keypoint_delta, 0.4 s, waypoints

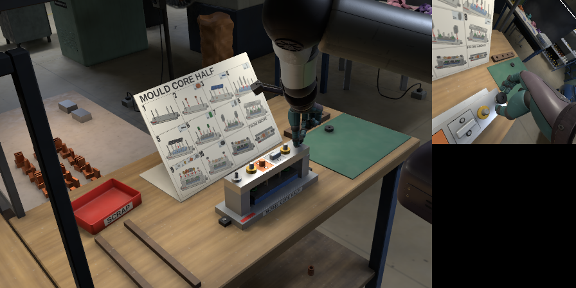R 184 575 1005, 0 100 0, 34 0 94, 34, tips 15 22 125, 24 71 125, 6 71 125, -10 40 66, -21 39 60. Base. Camera 702, -3 50 86, 100 6 0

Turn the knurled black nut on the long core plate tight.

R500500499502500513498500491t500502500i500492500m500493500r500500500l500500500 B500500500
